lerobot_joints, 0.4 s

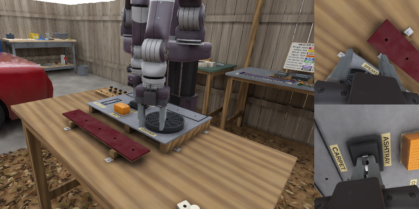R joints -56 40 39 107 1 -5 -36, 216 37 93, 0 0 -100, 100 0 0, 11. L joints 20 40 33 90 0 17 10, 416 321 132, 0 0 -100, 50 -87 0, 55. Torso joints 897. Base. Camera 834 717 413, -70 -63 -35, -68 73 5
{"right_j1.pos": -55.6, "right_j2.pos": 39.8, "right_j3.pos": 38.9, "right_j4.pos": 106.8, "right_j5.pos": 1.1, "right_j6.pos": -5.3, "right_j7.pos": -35.8, "right_grip.pos": 11, "left_j1.pos": 20.3, "left_j2.pos": 40.2, "left_j3.pos": 32.6, "left_j4.pos": 90.2, "left_j5.pos": -0.3, "left_j6.pos": 16.7, "left_j7.pos": 10.1, "left_grip.pos": 58, "t1.pos": 896.7, "forward.pos": 0.0, "left.pos": 0.0, "turn_left.pos": 0.0}

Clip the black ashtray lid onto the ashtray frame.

{"right_j1.pos": -55.7, "right_j2.pos": 41.2, "right_j3.pos": 39.1, "right_j4.pos": 105.5, "right_j5.pos": 0.7, "right_j6.pos": -5.7, "right_j7.pos": -35.3, "right_grip.pos": 0, "left_j1.pos": 20.4, "left_j2.pos": 40.3, "left_j3.pos": 32.5, "left_j4.pos": 90.1, "left_j5.pos": -0.2, "left_j6.pos": 16.7, "left_j7.pos": 9.9, "left_grip.pos": 58, "t1.pos": 896.7, "forward.pos": -0.2, "left.pos": 0.2, "turn_left.pos": 0.0}
